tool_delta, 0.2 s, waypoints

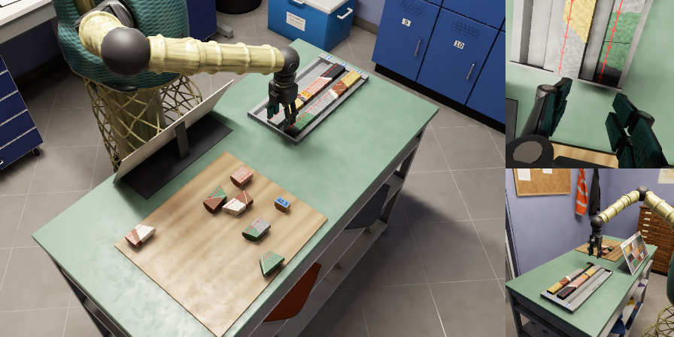R 93 1103 1136, 0 100 1, 73 1 -69, 59. Base. Camera 1210, 0 77 64, 100 0 0

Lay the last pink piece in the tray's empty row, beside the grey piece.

R437510500500499501500 B500500500
